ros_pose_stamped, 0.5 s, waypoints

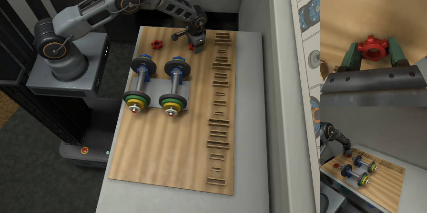R 574 254 25, -1 0 -100, -52 85 0, 57. Base. Camera 575 -585 1006, -12 45 -89, 99 12 -7
pose: {position: {x: 0.5737, y: 0.2538, z: 0.0255}, orientation: {x: 0.271, y: -0.963, z: -0.001, w: 0.002}}
gripper: {position: 0.0573}
base: {forward: 0.0000, left: 0.0000, turn_left: 0.000}

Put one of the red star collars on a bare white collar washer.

pose: {position: {x: 0.5737, y: 0.2538, z: 0.0355}, orientation: {x: 0.269, y: -0.963, z: -0.019, w: -0.005}}
gripper: {position: 0.0474}
